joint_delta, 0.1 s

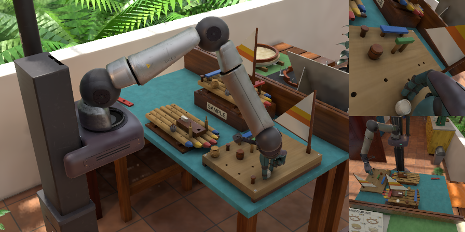R joints 25 69 -22 86 -90 -51 44, 522 -245 63, 0 0 -100, 87 49 0, 38, tips 15 20 124, 24 73 125, 6 74 125, -10 40 66, -21 39 60. Torso joints 820. Base. Camera -421 -1022 986, 51 70 -50, 80 -60 -3

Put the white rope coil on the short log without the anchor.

R500500500500500500500492t500505500i500496500m500495500r500500499l500500500
